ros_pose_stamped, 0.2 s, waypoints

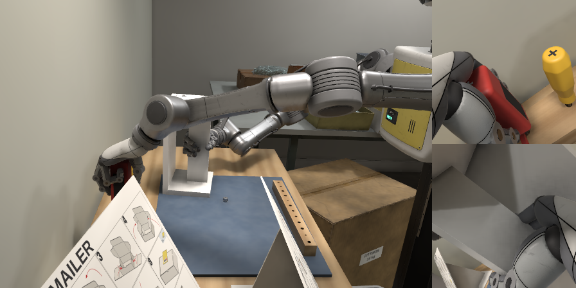R 700 -105 157, 3 100 -1, 100 -3 2, 20, tips 15 25 131, 24 66 131, 7 55 130, -11 65 130. L 906 157 150, 0 -8 -100, -99 15 -1, 35, tips 14 -25 134, 25 -76 136, 7 -76 135, -11 -44 66. Base. Camera 805 1023 590, -13 -93 -35, -99 12 6
right_pose: {position: {x: 0.7002, y: -0.1051, z: 0.1573}, orientation: {x: -0.504, y: -0.500, z: -0.512, w: 0.484}}
right_gripper: {position: 0.0197}
right_thumb: {thumb_x: 0.0146, thumb_y: 0.0248, thumb_z: 0.1311}
right_index: {index_x: 0.0238, index_y: 0.0665, index_z: 0.1308}
right_middle: {middle_x: 0.0070, middle_y: 0.0548, middle_z: 0.1305}
right_ring: {ring_x: -0.0108, ring_y: 0.0646, ring_z: 0.1305}
left_pose: {position: {x: 0.9063, y: 0.1566, z: 0.1497}, orientation: {x: 0.651, y: -0.758, z: 0.028, w: 0.027}}
left_gripper: {position: 0.0353}
left_thumb: {thumb_x: 0.0143, thumb_y: -0.0247, thumb_z: 0.1338}
left_index: {index_x: 0.0253, index_y: -0.0761, index_z: 0.1356}
left_middle: {middle_x: 0.0070, middle_y: -0.0762, middle_z: 0.1350}
left_ring: {ring_x: -0.0110, ring_y: -0.0438, ring_z: 0.0659}
base: {forward: 0.0000, left: 0.0000, turn_left: 0.000}

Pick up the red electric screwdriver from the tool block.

right_pose: {position: {x: 0.7002, y: -0.1047, z: 0.1580}, orientation: {x: -0.502, y: -0.506, z: -0.512, w: 0.478}}
right_gripper: {position: 0.0046}
right_thumb: {thumb_x: 0.0086, thumb_y: 0.0667, thumb_z: 0.1152}
right_index: {index_x: 0.0229, index_y: 0.0533, index_z: 0.1276}
right_middle: {middle_x: 0.0057, middle_y: 0.0483, middle_z: 0.1280}
right_ring: {ring_x: -0.0108, ring_y: 0.0617, ring_z: 0.1298}
left_pose: {position: {x: 0.9059, y: 0.1566, z: 0.1492}, orientation: {x: 0.651, y: -0.758, z: 0.028, w: 0.028}}
left_gripper: {position: 0.0206}
left_thumb: {thumb_x: 0.0194, thumb_y: -0.0716, thumb_z: 0.1135}
left_index: {index_x: 0.0223, index_y: -0.0494, index_z: 0.1263}
left_middle: {middle_x: 0.0058, middle_y: -0.0515, middle_z: 0.1248}
left_ring: {ring_x: -0.0110, ring_y: -0.0448, ring_z: 0.0629}
base: {forward: -0.0001, left: 0.0000, turn_left: 0.000}
